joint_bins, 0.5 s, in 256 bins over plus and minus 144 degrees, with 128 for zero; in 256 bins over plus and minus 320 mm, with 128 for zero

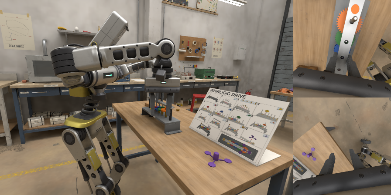R joints 110 51 -99 80 -79 99 -83, 500 -321 245, 0 0 -100, -93 -37 0, 43. L joints 117 49 -116 116 -76 77 13, 392 193 160, 0 -1 -100, -75 -67 0, 28. Torso joints 404. Base. Camera 592 -812 407, -27 94 -22, 96 29 2

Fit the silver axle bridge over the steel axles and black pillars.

128 128 128 128 128 128 128 100 127 128 128 128 127 127 128 40 128 128 128 128
